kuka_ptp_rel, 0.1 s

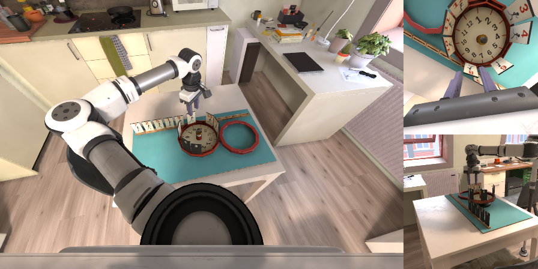R joints -57 96 88 104 83 90 74, 732 38 939, -1 -1 -100, -85 52 0, 40. Torso joints 639. Base. Head 0 54. Camera 243 0 1421, 59 0 -81, 0 -100 0

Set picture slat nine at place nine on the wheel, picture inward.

PTP_REL {A1 -0.10, A2 0.05, A3 1.01, A4 -3.14, A5 0.24, A6 -0.31, A7 -7.45}
